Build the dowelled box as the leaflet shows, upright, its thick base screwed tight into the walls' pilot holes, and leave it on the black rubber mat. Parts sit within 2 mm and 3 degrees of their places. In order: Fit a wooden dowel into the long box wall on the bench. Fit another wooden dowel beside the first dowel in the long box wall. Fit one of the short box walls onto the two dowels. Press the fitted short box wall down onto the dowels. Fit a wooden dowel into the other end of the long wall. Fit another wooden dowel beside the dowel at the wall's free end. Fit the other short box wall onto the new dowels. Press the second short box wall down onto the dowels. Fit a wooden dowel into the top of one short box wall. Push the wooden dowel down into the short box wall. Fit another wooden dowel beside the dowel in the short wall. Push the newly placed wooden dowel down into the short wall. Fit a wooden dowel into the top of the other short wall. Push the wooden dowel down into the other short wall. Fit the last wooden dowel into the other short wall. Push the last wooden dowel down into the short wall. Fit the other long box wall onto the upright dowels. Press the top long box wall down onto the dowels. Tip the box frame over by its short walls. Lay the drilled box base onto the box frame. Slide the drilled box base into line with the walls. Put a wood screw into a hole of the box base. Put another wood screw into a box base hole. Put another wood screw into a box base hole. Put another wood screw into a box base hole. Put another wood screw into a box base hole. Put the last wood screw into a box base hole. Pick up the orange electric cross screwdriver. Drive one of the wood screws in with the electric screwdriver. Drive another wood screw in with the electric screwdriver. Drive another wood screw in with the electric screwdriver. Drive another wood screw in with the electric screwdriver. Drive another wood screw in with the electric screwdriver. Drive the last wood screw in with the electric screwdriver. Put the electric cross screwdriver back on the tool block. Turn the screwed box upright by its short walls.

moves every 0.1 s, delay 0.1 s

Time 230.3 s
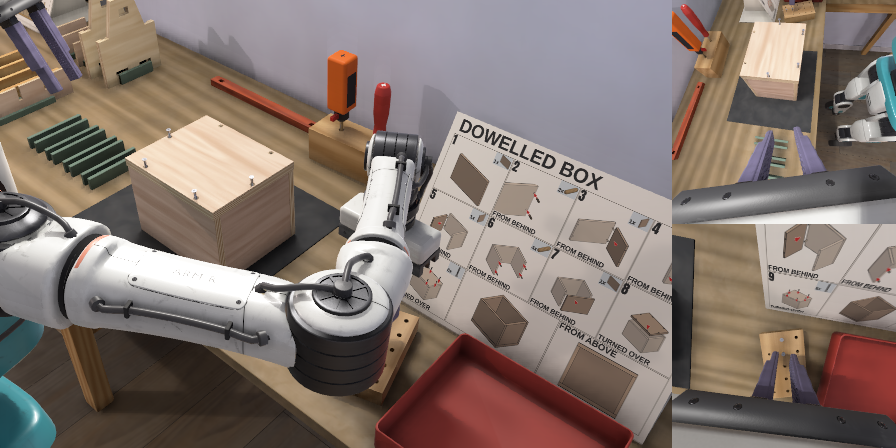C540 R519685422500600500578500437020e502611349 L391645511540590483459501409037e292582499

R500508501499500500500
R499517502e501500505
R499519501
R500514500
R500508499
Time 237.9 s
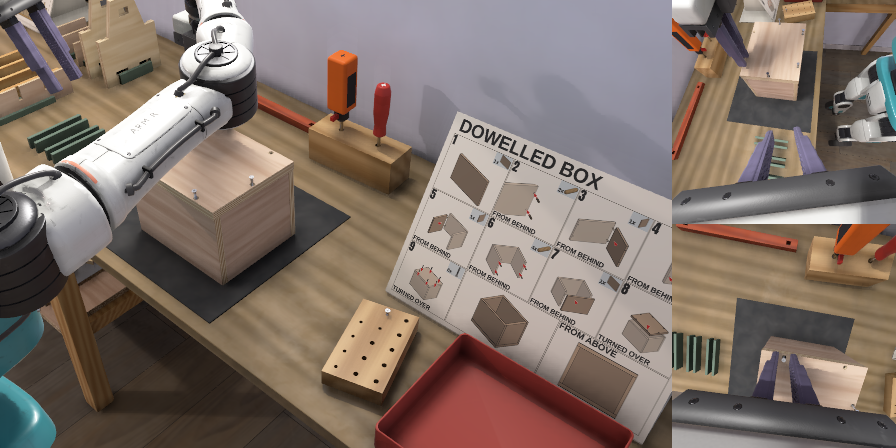C540 R453658508499600500578500437020e467600435 L391645511540590483459501409037e292582499

R526487470
R533495462
R534500459500499500500
R534504459
R534506458
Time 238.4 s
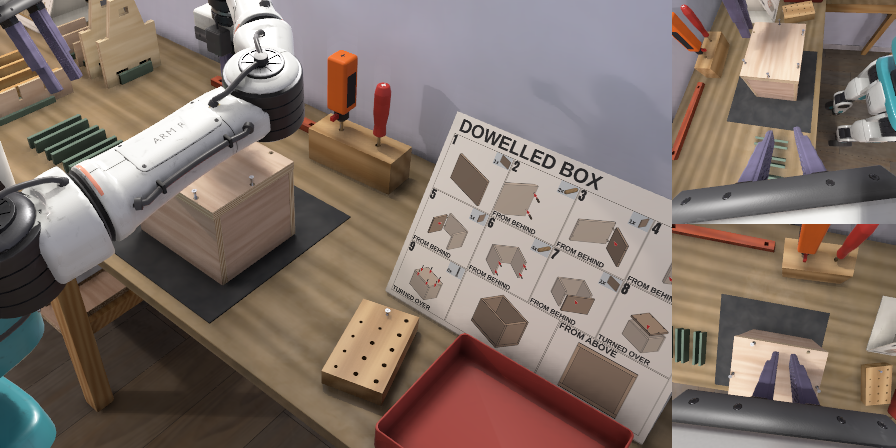C540 R467651493500600501578500437020e484597420 L391645511540590483459501409037e292582499

R534509458e528505458
R534511459e524505457
R532513460e520507458
R532515460
R532518460
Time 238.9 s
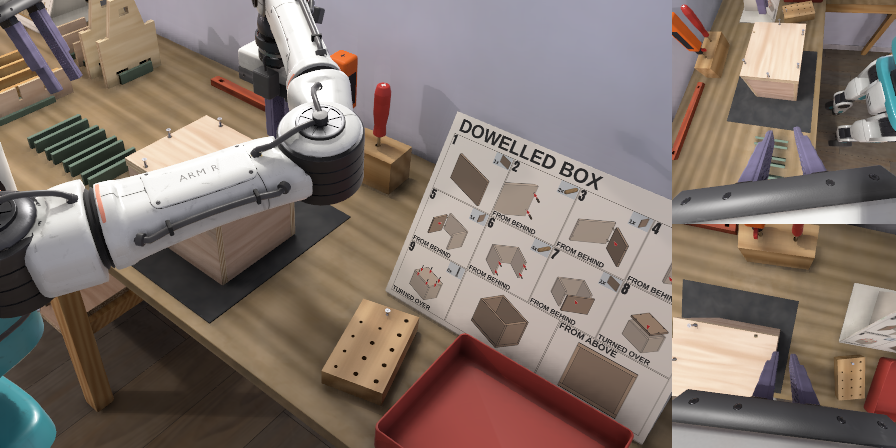C540 R485656471500600501578501438020e499601397 L391645511540590483459501409037e292582499

R532520461
R531522463
R531523464
R531526465
R531527466e500506467
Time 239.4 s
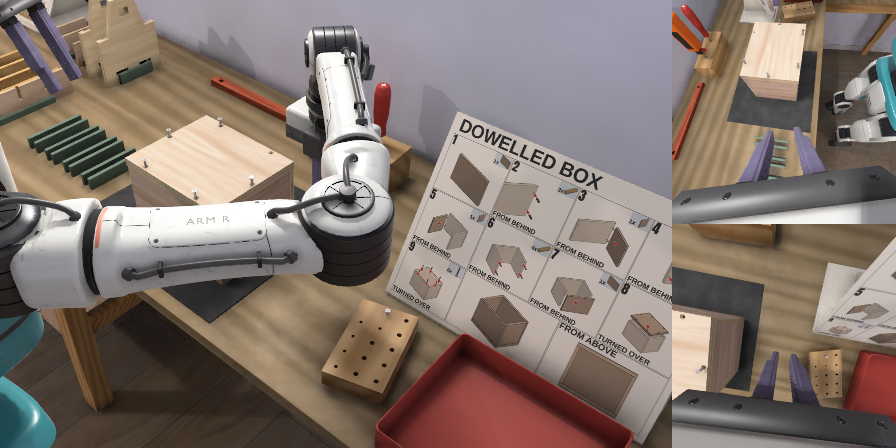C540 R502667450500600500578500438020e504607375 L391645511540590483459501409037e292582499

R531528467e499504471
R531528469
R527526473499501500500
R521521479
R512511488
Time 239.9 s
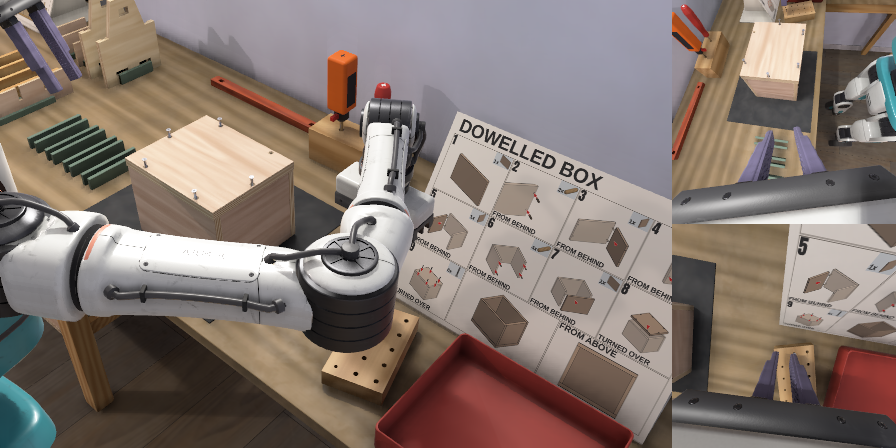C540 R519682433499600500578500437020e504610359 L391645511540590483459501409037e292582499

R504503496
hold
hold
hold
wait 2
R499509501
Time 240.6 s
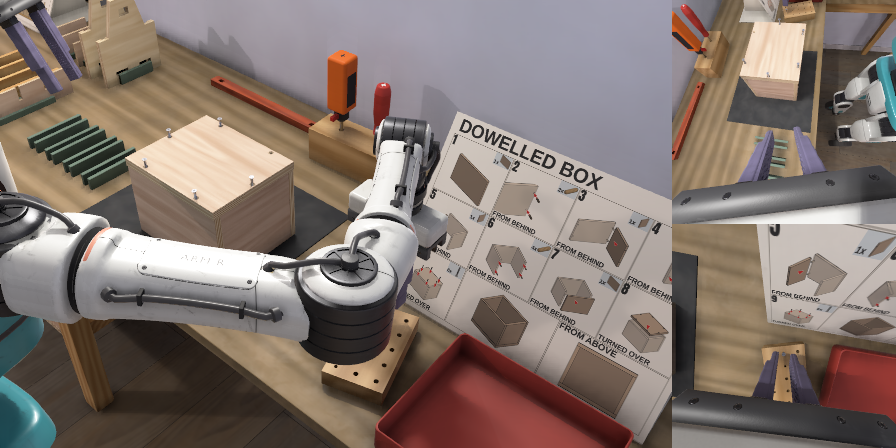C540 R522685430500600499578500437020e504611357 L391645511540590483459501409037e292582499

R499517501501500500500
R500519500
R501515500
R500508500
hold
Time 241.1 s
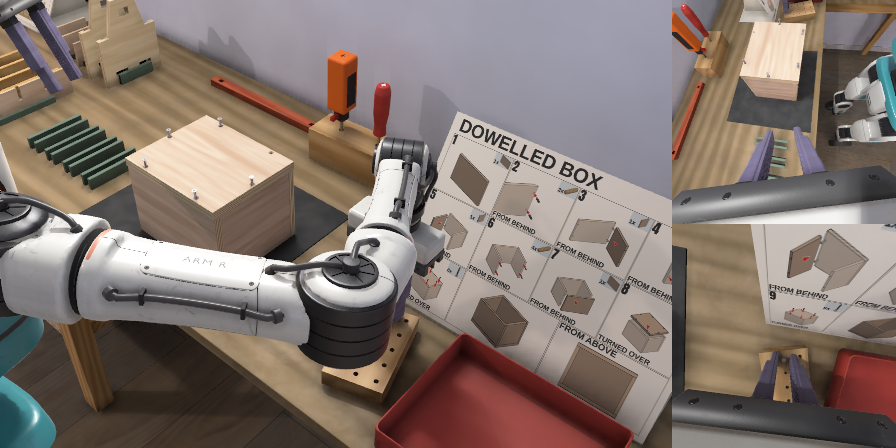C540 R522693430500600500578500437020e503613358 L391645511540590483459501409037e292582499

R499500500
hold
R500500500500500500480
hold
hold
hold
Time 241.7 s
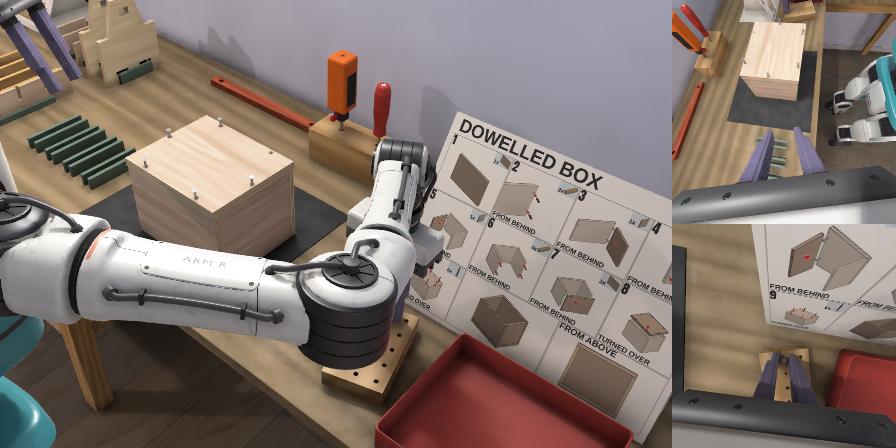C540 R522693430500600500578500437008e503613358 L391645511540590483459501409037e292582499

hold
hold
R500493500
R500485500
R500483500
R500485500
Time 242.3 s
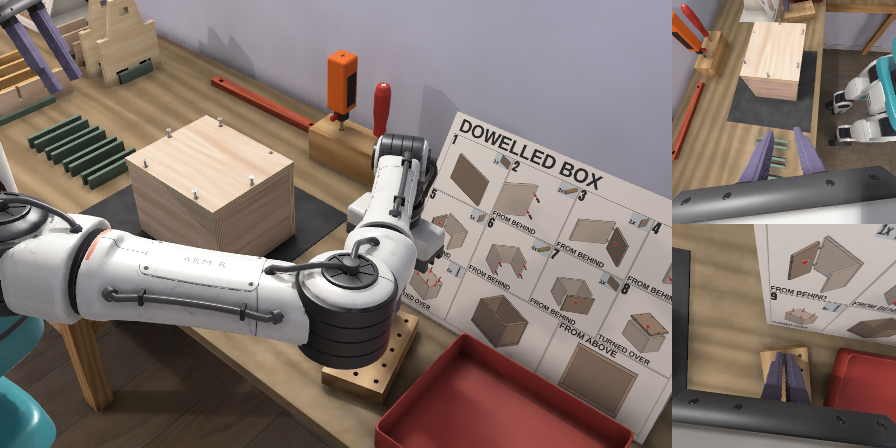C540 R522691430500600500578500437006e503612357 L391645511540590483459501409037e292582499

R500492500
R500497500
hold
hold
R497489504
R492477511
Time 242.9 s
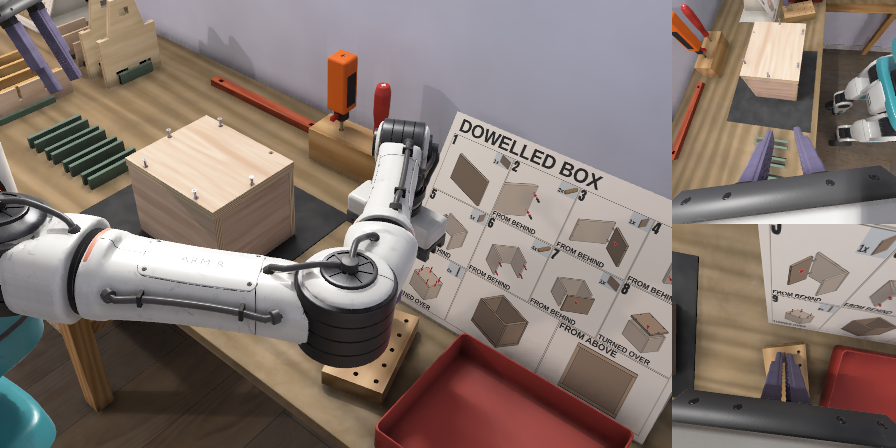C540 R522686430500600500578500437006e503611357 L391645511540590483459501409037e292582499

R483472522e502491517
R474473532
R471473537
R471473538
R472473538500500500500
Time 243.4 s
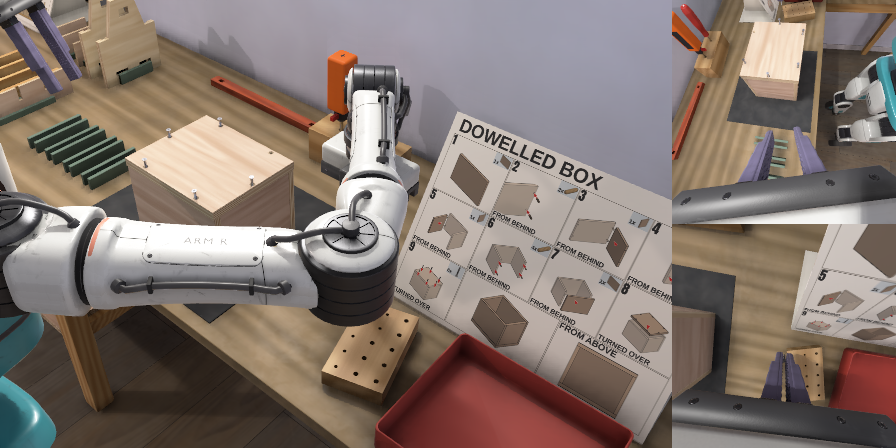C540 R513673441500600500578500437006e504608368 L391645511540590483459501409037e292582499

R472472538
R472473538e493485539
R472473538
R471475539
R470479540
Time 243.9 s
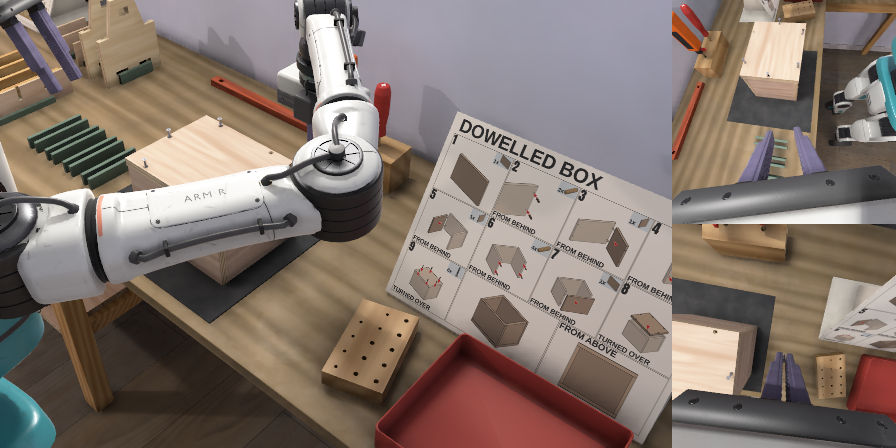C540 R496657463500600500578500437006e501601390 L391645511540590483459501409037e292583499

R469485541
R469490541
R472495536
R478498528
R488500516
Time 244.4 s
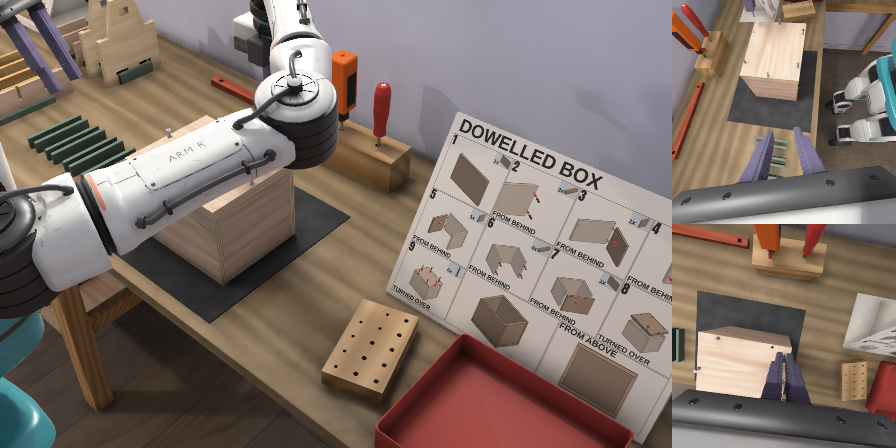C540 R481649483500600499578500437006e490597413 L391645511540590483459501409037e293582499

hold
hold
hold
hold
hold
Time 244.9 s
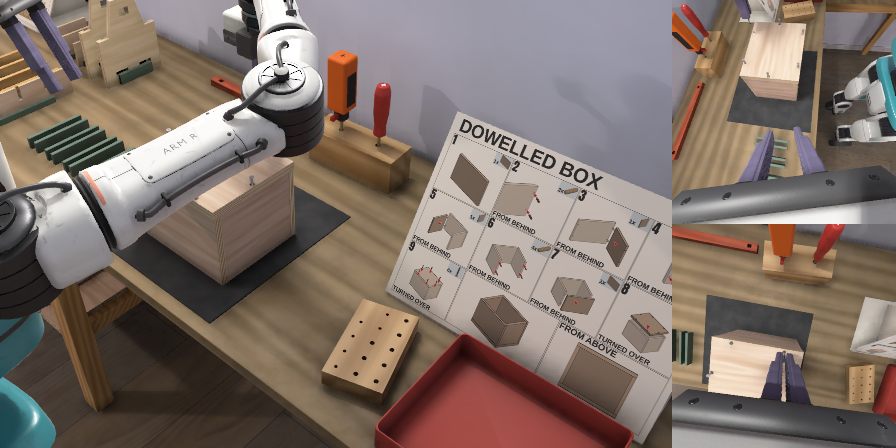C540 R476649489500600500578500437006e487597416 L391645511540590483459501409037e292583499

hold
R500509499e502501498
R499518498
R499519498
R500516499
R501514500
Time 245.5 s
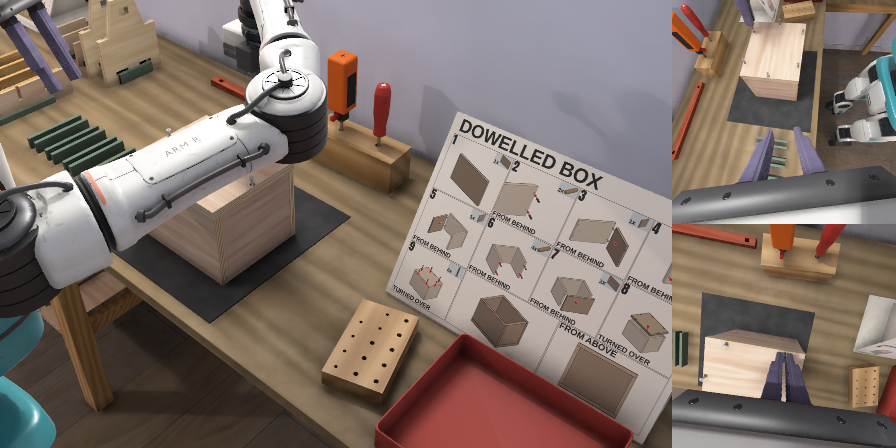C540 R476655488500600500578500437006e489599415 L391645511540590483459501409037e292582499

R500513500
R500507500
R500502500
hold
hold
R500500500500499500514
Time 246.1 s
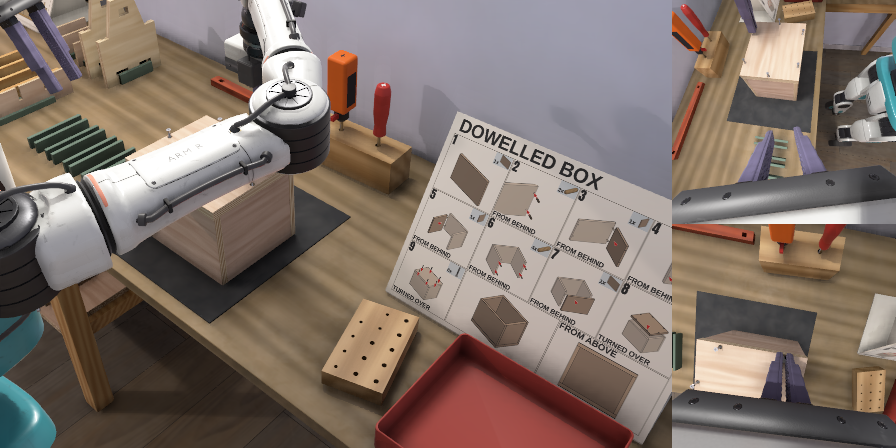C540 R476660488500600500578500437006e489602415 L391645511540590483459501409037e292582499

hold
R500500500500500500500
hold
hold
hold
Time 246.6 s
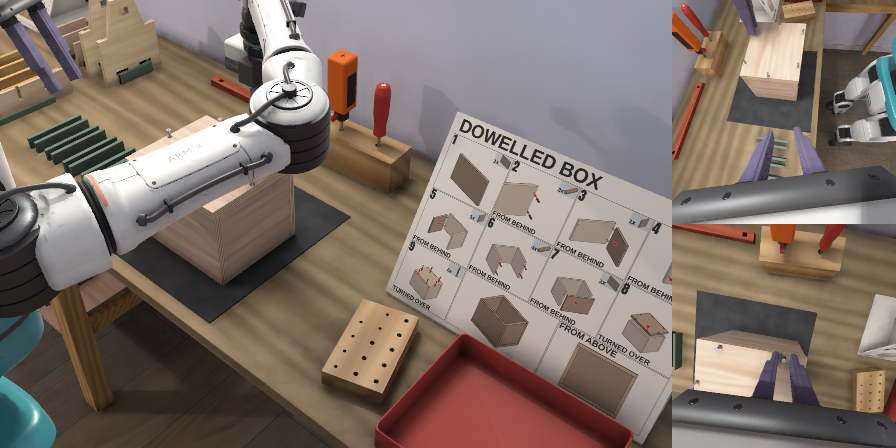C540 R476660488500600500578500437020e489602415 L391645511540590483459501409037e292582499

hold
hold
R500488500500500500540
R501477501501500499540
R505480508506500496540
R509490516511500492540
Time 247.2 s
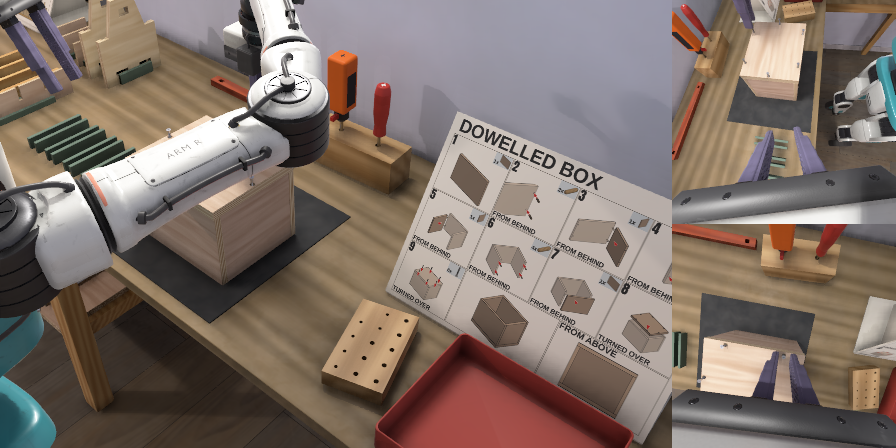C540 R476655488501600501578500437020e489600415 L391645511540590483459501409037e292582499

R514497523513499489540e504496494
R516501528514499489524e502498497
R518503531515499489500e502502498
R518503532515499489500e502504499
R517502532515499489500
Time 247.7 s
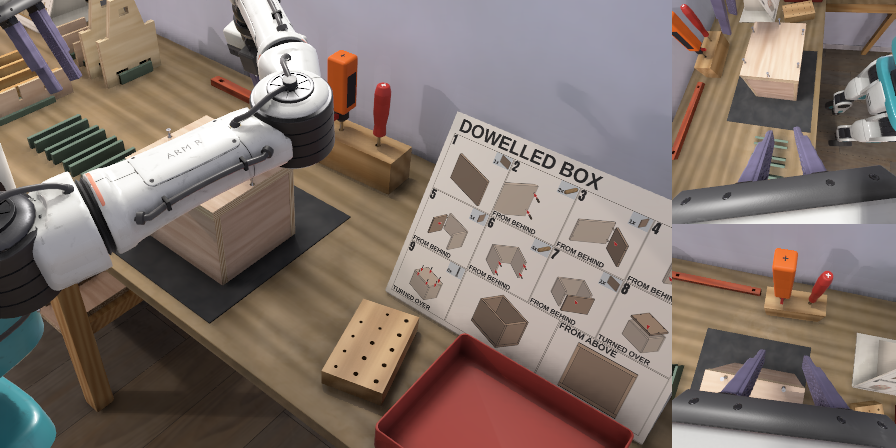C540 R485653503520594527579500439069e490598413 L391645511540590483459501409037e292582499

R516501532515499489500
R516501531515499489500
R515500530515499489500
R515499529515499488500
R515499528514499488500
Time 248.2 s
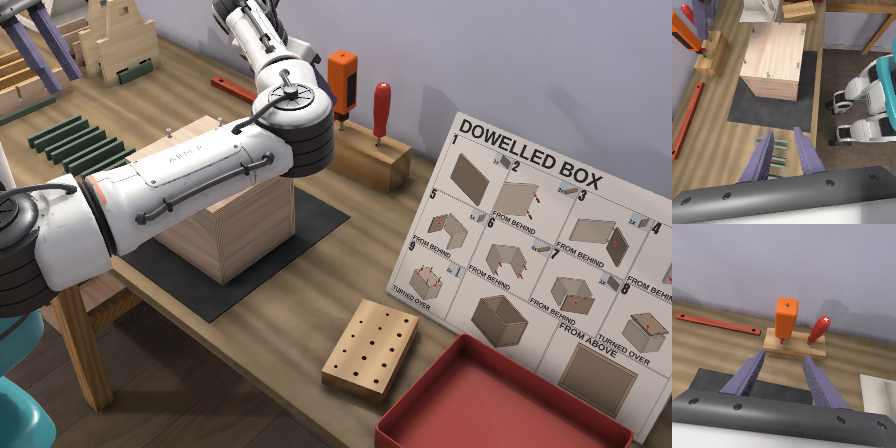C540 R493653520537577551580501440069e490602413 L391645511540590483459501409037e292582499

R513500525512499491500e498507504
R511500520509499493500
R507499512505499496500
hold
R500499500501500500500
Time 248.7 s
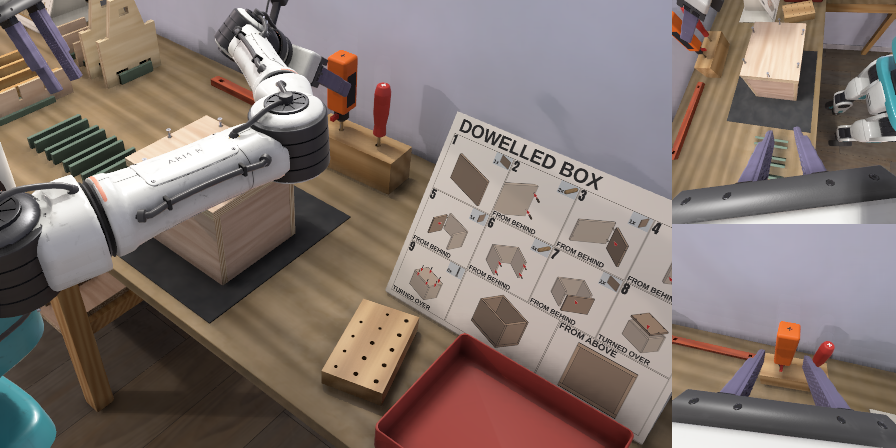C540 R499653530546563563581499442069e489606416 L391645511540590483459501409037e292582499

hold
hold
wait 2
R507508507500501500500
R514516515500502500500
R516522520500502500500
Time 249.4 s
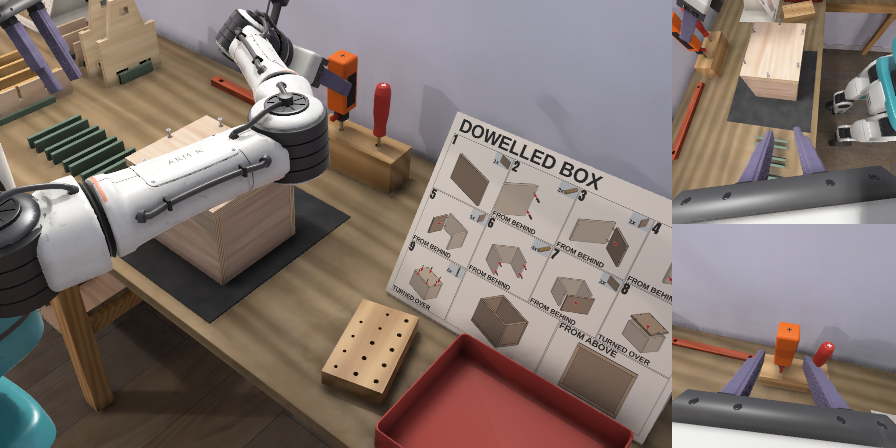C540 R500654531546562563581500441069e488607416 L391645511540590483459501409037e292582499

R516522521
R513518518
R510513514
R506508508
hold
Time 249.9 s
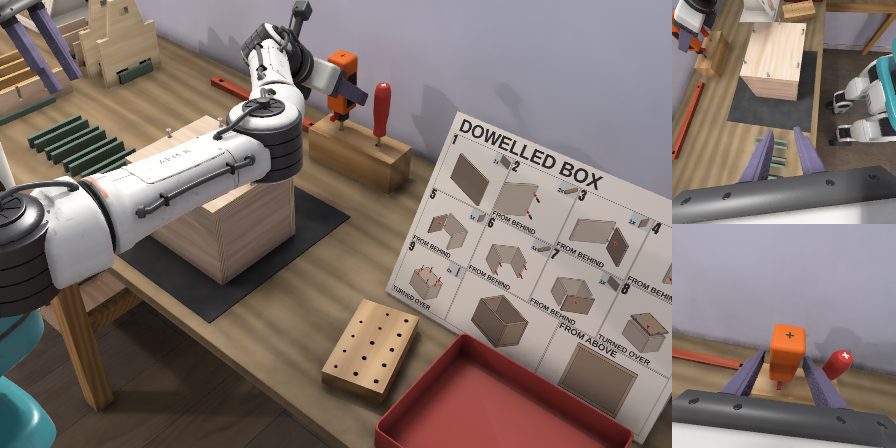C540 R507664540547563562580500440069e480613425 L391645511540590483459501409037e292582499

hold
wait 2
R500500500500500500460
R500500500500500500460
R500500500500500500460
hold
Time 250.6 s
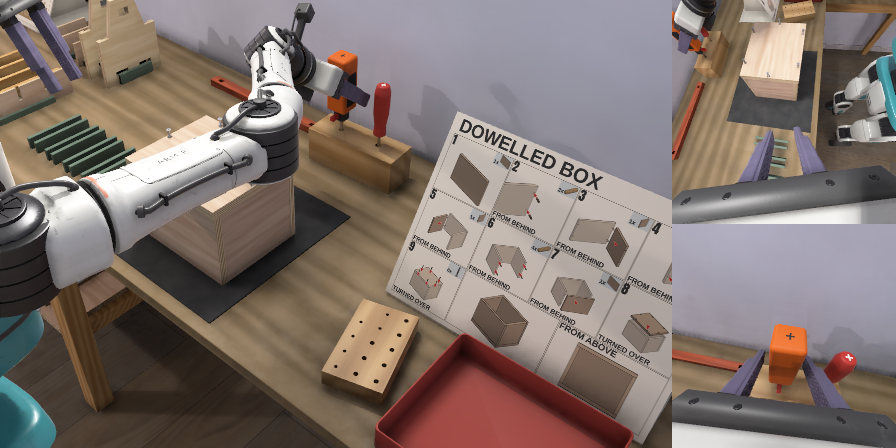C540 R508665542547562563580500440069e480614425 L391645511540590483459501409037e292582499

R500500500500500500460
R500500500500500500490
R500500500500500500490
R500500500500500500490
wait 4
R500489500
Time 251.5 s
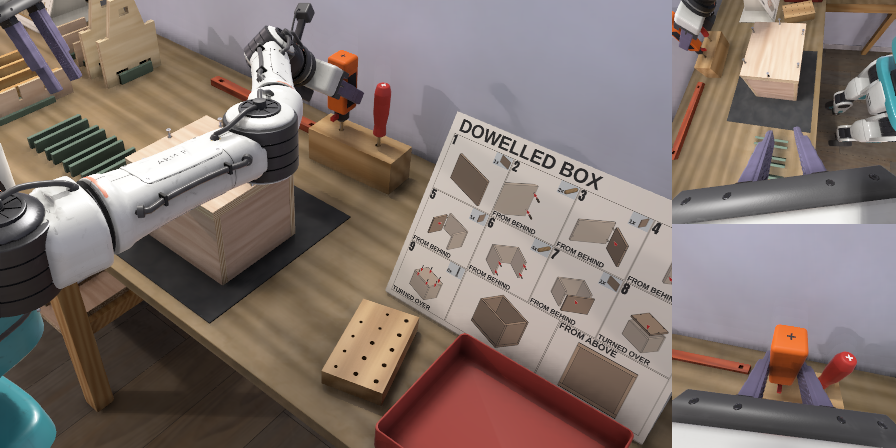C540 R508665542547562563580500440042e480614425 L391645511540590483459501409037e292582499

R500477500e502485500
R500462500
R499456498501500499500
R493458489502497499500
R488464478502494499500
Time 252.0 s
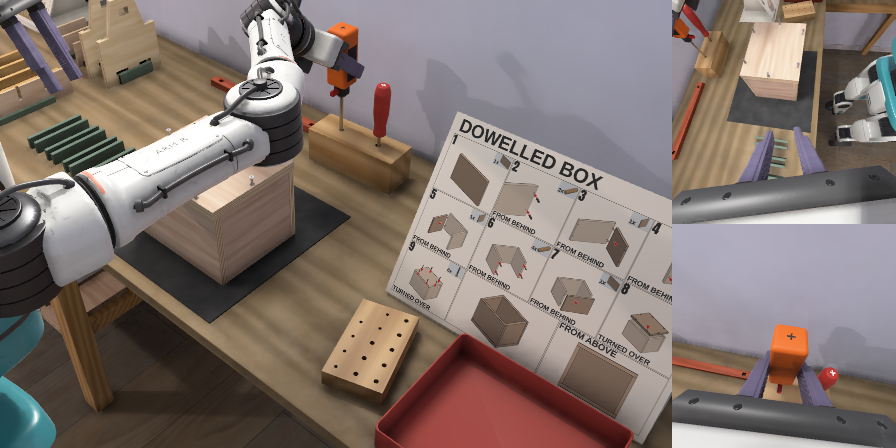C540 R508652542547562563580500440042e481607424 L391645511540590483459501409037e292582499

R481470467502492499500e529485462
R476475460502490499500e529487457
R473478458501487499500e526489454
R472478458500486500500e521490456
R471478458499485501500e517491456
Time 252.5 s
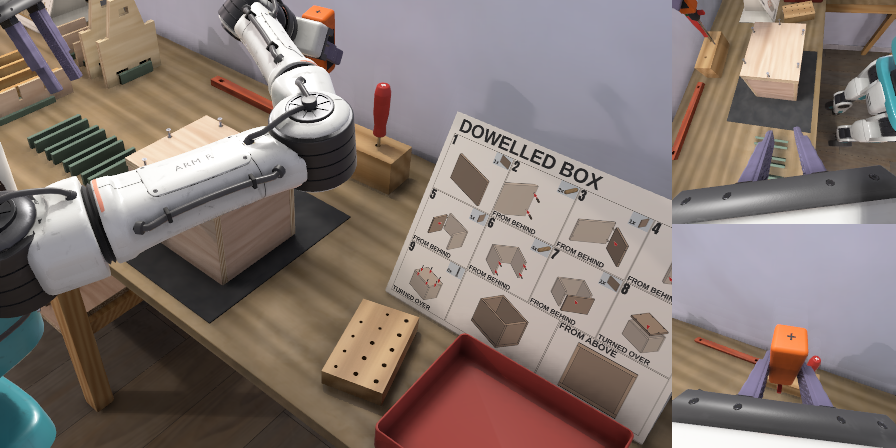C540 R496635522535558573590500457042e496599404 L391645511540590483459501409037e292582499

R471478458498483501500e514492456
R470478458498483500500e510492458
R471481458498485500500e507494461
R475485463498488501500e504496468
R480489470498492501500
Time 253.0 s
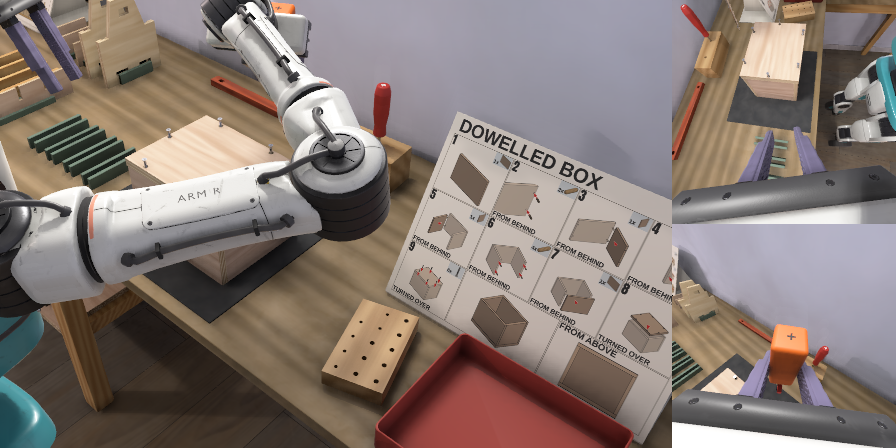C540 R481624499513561578599499484042e503595381 L391645511540590483459501409037e292582499

R489493483
R496498495
hold
R500500501500499500500
R500499500
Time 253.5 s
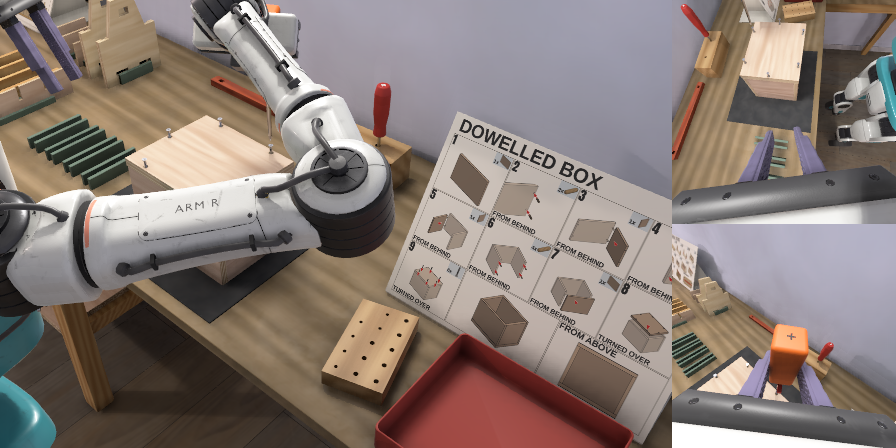C540 R477622493509562578599500489042e503595374 L391645511540590483459501409037e292582499

hold
hold
R499500499
R499501499
R500503500
R500504500
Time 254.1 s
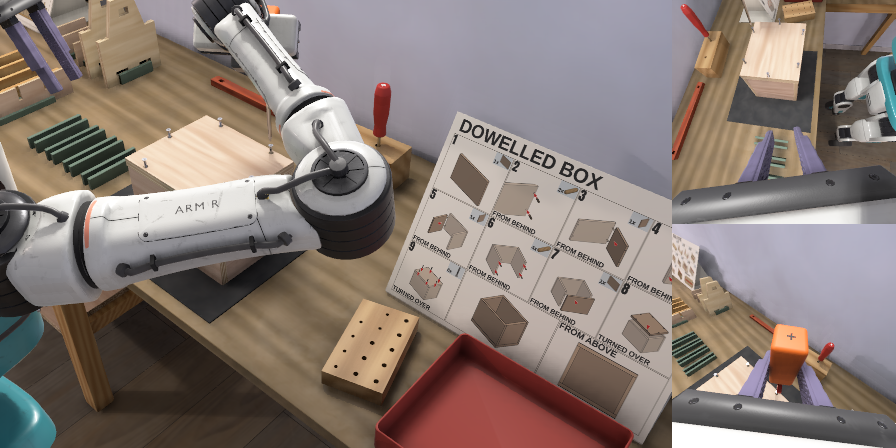C540 R476622493509562578599500489042e503595374 L391645511540590483459501409037e292582499

R500504500
R500504499
R500505499
R500507499
R500510500
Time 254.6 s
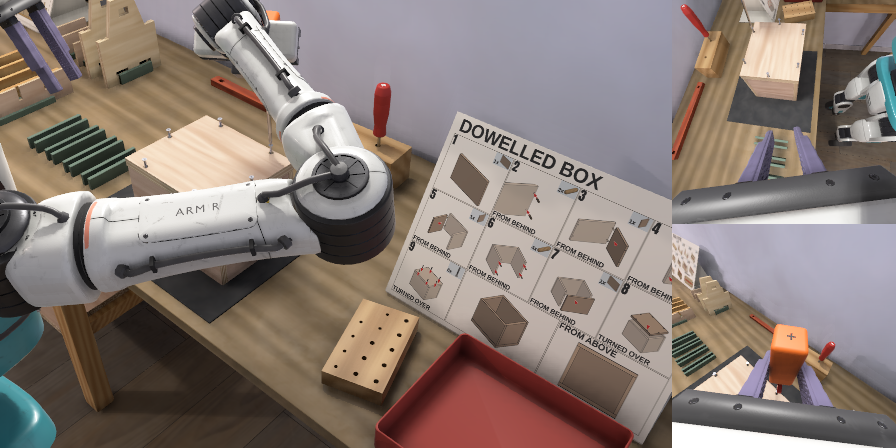C540 R476624493509561578599500489042e503596374 L391645511540590483459501409037e292582499

R500513500
R501515499
R501517499
R500513499
R498506498
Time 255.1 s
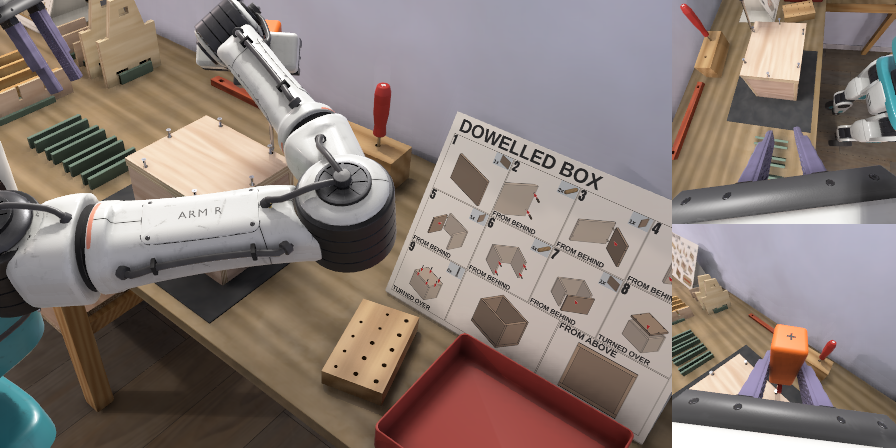C540 R477628493509560579599499489042e504598373 L391645511540590483459501409037e292582499

R498507498
R498508499
hold
hold
R498500500
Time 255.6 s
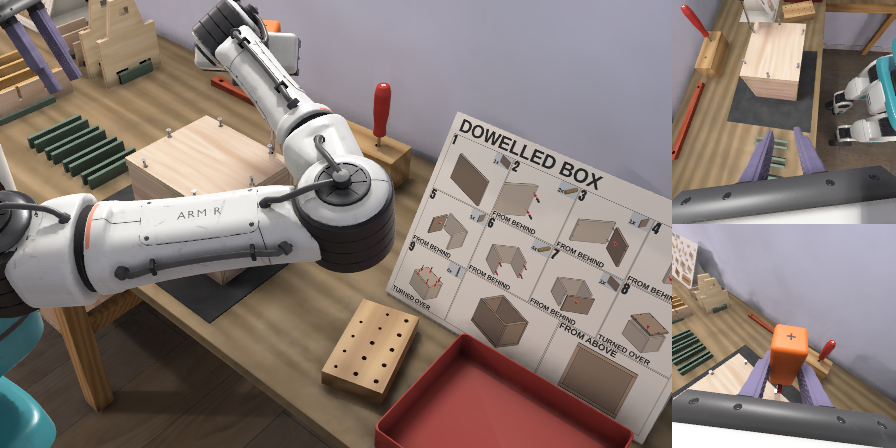C540 R477628493510560579599498489042e504598373 L391645511540590483459501409037e292582499

R498491500
R498483500
R498480499
R499488499
hold
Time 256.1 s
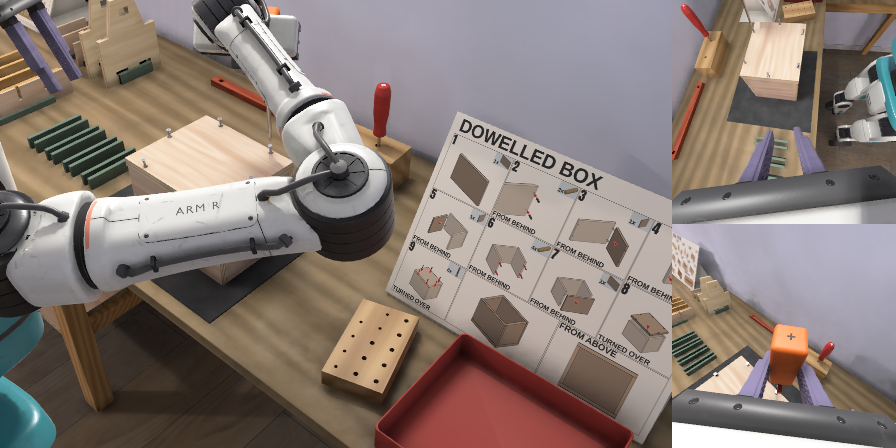C540 R477622493509562578599500489042e503596374 L391645511540590483459501409037e292582499

R500499500500500500500
hold
hold
hold
hold
R499501500
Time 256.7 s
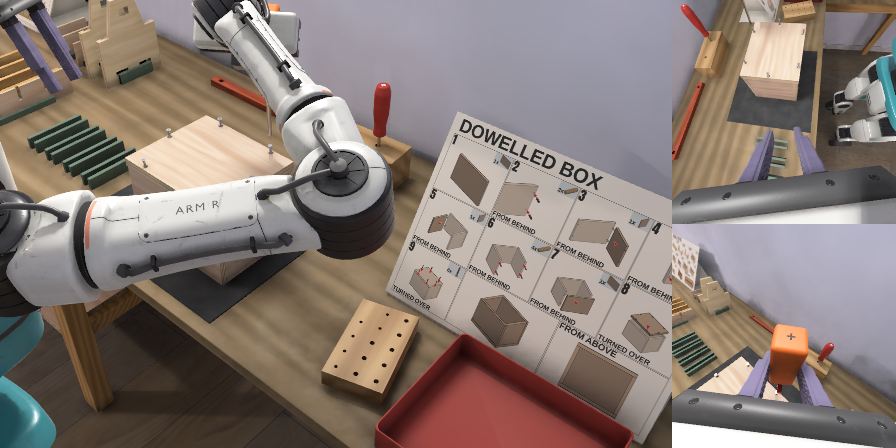C540 R477622493509562578599500489042e503595374 L391645511540590483459501409037e292582499

R498503500
R498504500
R499504499e500498499
R500504499
R500503500
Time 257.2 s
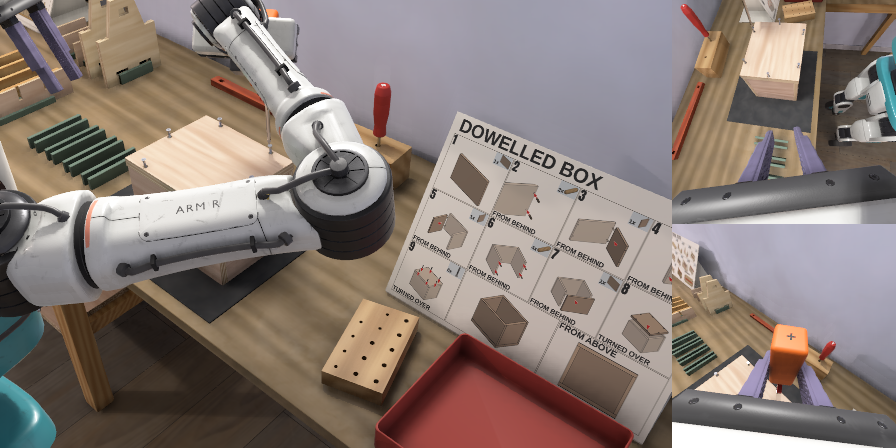C540 R476624493509562578599500489042e503595374 L391645511540590483459501409037e292582499

R500506500
R500508499
R500510499
R500513500
R501515501498500501500
